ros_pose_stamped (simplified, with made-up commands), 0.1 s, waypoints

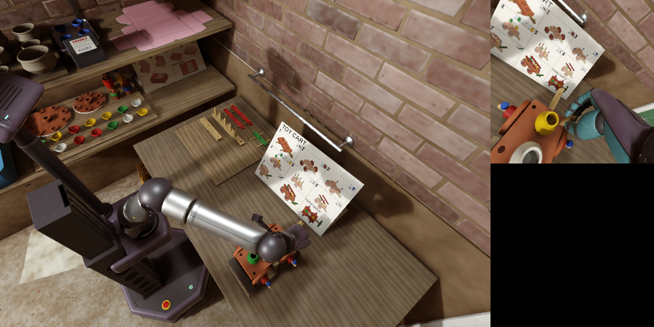R 475 -451 976, 4 1 -100, 100 1 4, 5, tips 15 37 125, 24 58 125, 6 56 125, -10 43 55, -22 42 50. Base. Camera 169 -610 1865, 34 48 -81, 81 -58 -1
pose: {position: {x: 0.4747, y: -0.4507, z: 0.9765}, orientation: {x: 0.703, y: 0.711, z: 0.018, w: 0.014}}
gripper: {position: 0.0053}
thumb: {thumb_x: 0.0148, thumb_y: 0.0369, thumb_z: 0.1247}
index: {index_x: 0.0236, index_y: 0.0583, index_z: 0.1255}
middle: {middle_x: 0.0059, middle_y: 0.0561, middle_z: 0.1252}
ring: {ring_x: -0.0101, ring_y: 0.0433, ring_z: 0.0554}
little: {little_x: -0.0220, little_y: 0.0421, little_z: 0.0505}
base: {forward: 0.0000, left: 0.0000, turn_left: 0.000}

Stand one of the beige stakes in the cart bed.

pose: {position: {x: 0.4749, y: -0.4504, z: 0.9694}, orientation: {x: 0.703, y: 0.711, z: 0.018, w: 0.014}}
gripper: {position: 0.0000}
thumb: {thumb_x: 0.0150, thumb_y: 0.0479, thumb_z: 0.1214}
index: {index_x: 0.0229, index_y: 0.0545, index_z: 0.1234}
middle: {middle_x: 0.0055, middle_y: 0.0484, middle_z: 0.1214}
ring: {ring_x: -0.0103, ring_y: 0.0436, ring_z: 0.0553}
little: {little_x: -0.0213, little_y: 0.0413, little_z: 0.0514}
base: {forward: 0.0000, left: -0.0001, turn_left: 0.000}
